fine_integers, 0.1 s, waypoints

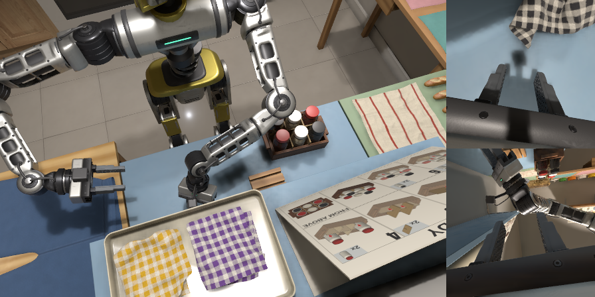R 398 -255 1091, 14 95 -29, -99 11 -10, 46. L 506 -88 891, 45 -22 -86, -56 -83 -8, 42. Base. Camera 713 -22 1849, -38 7 -92, 28 96 -4
39793,-25512,109060,-13638,14140,8971,4608,50650,-8764,89104,28221,-8948,7954,4158,0,0,0

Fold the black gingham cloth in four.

38827,-25732,105333,-12831,12926,11281,4608,52808,-10921,88145,28054,-7275,8269,4158,-28,-1,1
